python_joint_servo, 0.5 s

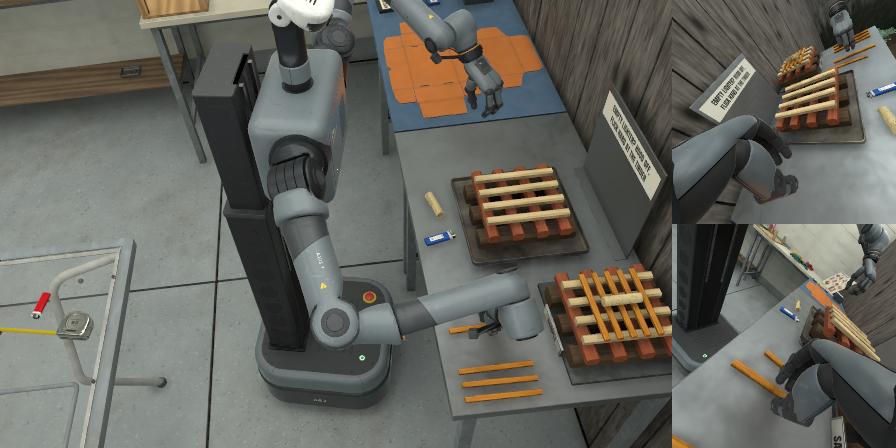R joints 21 62 -21 97 101 -87 -81, 489 -309 865, 1 0 -100, -22 97 0, 18, tips 17 29 123, 25 64 125, 6 63 124, -13 40 63. L joints 67 113 -78 141 92 -32 6, 463 266 1004, 1 0 -100, -77 63 -1, 25, tips 17 -26 124, 25 -67 125, 6 -68 124, -13 -40 67. Torso joints 665. Base. Camera 350 -1026 2100, -15 61 -77, 99 14 -9
right.servo_j([0.372, 1.078, -0.374, 1.684, 1.768, -1.524, -1.406])
right.gripper.move(0.018)
right.move_thumb(0.017, 0.029, 0.123)
right.move_index(0.025, 0.064, 0.125)
right.move_middle(0.006, 0.063, 0.124)
right.move_ring(-0.013, 0.040, 0.063)
left.servo_j([1.165, 1.968, -1.357, 2.452, 1.599, -0.557, 0.100])
left.gripper.move(0.025)
left.move_thumb(0.017, -0.026, 0.124)
left.move_index(0.025, -0.067, 0.125)
left.move_middle(0.006, -0.068, 0.124)
left.move_ring(-0.013, -0.040, 0.067)
torso.move(0.665)
base.move(0.000, 0.000, 0.000)

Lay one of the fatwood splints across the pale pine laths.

right.servo_j([0.458, 1.082, -0.353, 1.402, 1.789, -1.658, -1.619])
right.gripper.move(0.017)
right.move_thumb(0.017, 0.030, 0.123)
right.move_middle(0.006, 0.064, 0.124)
right.move_ring(-0.013, 0.040, 0.066)
left.servo_j([1.164, 1.970, -1.357, 2.453, 1.601, -0.556, 0.098])
left.move_middle(0.006, -0.067, 0.124)
left.move_ring(-0.013, -0.040, 0.066)
